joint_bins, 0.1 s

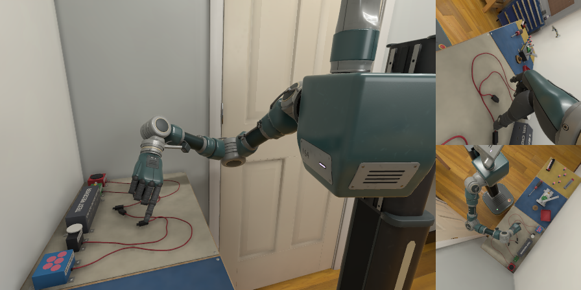R joints 35 39 -28 105 85 -85 -76, 497 -98 55, 33 15 -93, -35 94 2, 72, tips 15 -12 123, 16 105 124, 6 44 75, -10 40 67, -21 39 59. Torso joints 630. Base. Camera 328 442 383, -5 -96 -28, -100 4 1

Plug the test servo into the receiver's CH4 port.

127 128 128 128 128 129 128 180 128 132 129 128 125 128 128 128 128 128 128 128 128 128 128 128 128 128 128
